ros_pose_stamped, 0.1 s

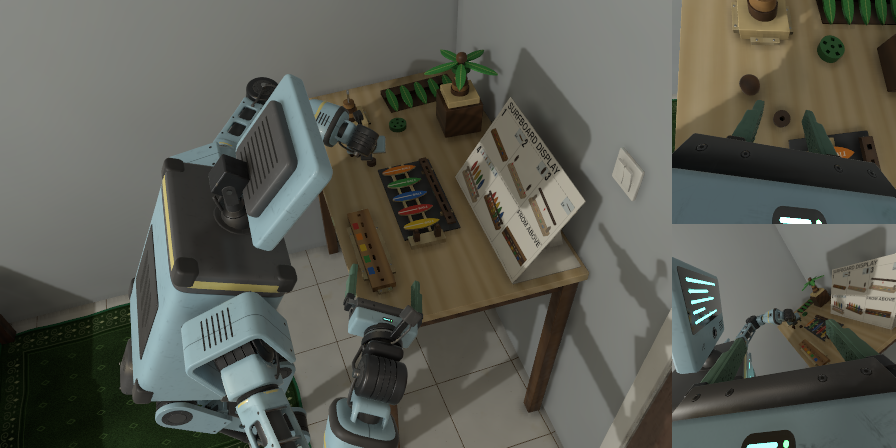R 361 -278 436, 33 94 -7, 86 -33 -39, 110. L 532 483 70, 22 63 -74, 95 -32 1, 54. Base. Camera 191 -958 1379, 9 66 -74, 96 -25 -10
right_pose: {position: {x: 0.3611, y: -0.2780, z: 0.4363}, orientation: {x: -0.668, y: -0.297, z: -0.465, w: 0.499}}
right_gripper: {position: 0.1100}
left_pose: {position: {x: 0.5320, y: 0.4830, z: 0.0696}, orientation: {x: -0.757, y: -0.547, z: -0.293, w: 0.206}}
left_gripper: {position: 0.0538}
base: {forward: 0.0000, left: 0.0000, turn_left: 0.000}

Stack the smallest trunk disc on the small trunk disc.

right_pose: {position: {x: 0.3609, y: -0.2779, z: 0.4363}, orientation: {x: -0.669, y: -0.296, z: -0.464, w: 0.499}}
left_pose: {position: {x: 0.5350, y: 0.4770, z: 0.0492}, orientation: {x: -0.756, y: -0.549, z: -0.291, w: 0.206}}
base: {forward: -0.0001, left: 0.0001, turn_left: 0.000}
